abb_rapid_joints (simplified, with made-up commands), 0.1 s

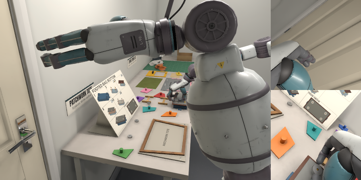R joints 84 79 -83 92 81 -33 4, 687 -573 48, -1 -1 -100, 98 19 -1, 15, tips 24 33 133, 26 83 135, 9 54 92. L joints 69 23 2 114 11 -81 107, 839 366 588, 89 -45 -9, -43 -88 19, 119, tips 21 14 152, 30 -130 154, 6 -130 154. Torso joints 484. Base. Camera 608 736 636, 26 -89 -36, -96 -28 -1
T_ROB_R: MoveAbsJ [83.6,79.0,-82.9,91.6,80.6,-32.5,4.1], v10, fine, tool0;
T_ROB_R: g_MoveTo 14.5;
T_ROB_R: Set_thumb [24.1,33.4,132.9];
T_ROB_R: Set_index [25.6,82.6,135.3];
T_ROB_R: Set_middle [8.8,54.2,92.2];
T_ROB_L: MoveAbsJ [68.6,23.5,2.2,113.7,11.4,-81.2,106.9], v10, fine, tool0;
T_ROB_L: g_MoveTo 119.0;
T_ROB_L: Set_thumb [21.4,13.5,151.9];
T_ROB_L: Set_index [29.9,-129.6,153.6];
T_ROB_L: Set_middle [5.8,-130.1,154.5];
Set_torso [483.9];
Set_base [0.0,0.0,0.0];

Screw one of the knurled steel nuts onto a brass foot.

T_ROB_R: MoveAbsJ [82.6,77.8,-80.7,87.0,99.7,-34.7,-23.7], v200, fine, tool0;
T_ROB_R: Set_thumb [24.2,33.5,132.9];
T_ROB_R: Set_index [25.4,82.7,135.3];
T_ROB_R: Set_middle [8.8,54.2,92.1];
T_ROB_L: Set_thumb [21.3,13.5,151.9];
T_ROB_L: Set_index [29.9,-129.5,153.6];
T_ROB_L: Set_middle [5.8,-130.0,154.5];
Set_base [0.0,-0.1,0.0];
